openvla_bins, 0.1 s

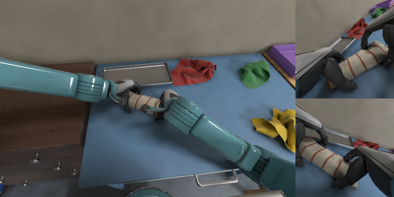R 50 37 544, -27 45 85, 32 -79 52, 80, tips 15 -1 124, 22 94 126, 4 94 125. L -54 10 563, 30 62 73, -33 78 -53, 79, tips 15 0 124, 22 -94 126, 4 -94 126. Base. Head -6 54. Camera 1261, 0 -58 -81

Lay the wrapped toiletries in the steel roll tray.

128 128 128 128 126 128 186 128 129 128 128 127 128 128 127 128 128 128 128 128 128 128 183 128 126 128 128 129 128 128 129 128 128 128 128 128 128
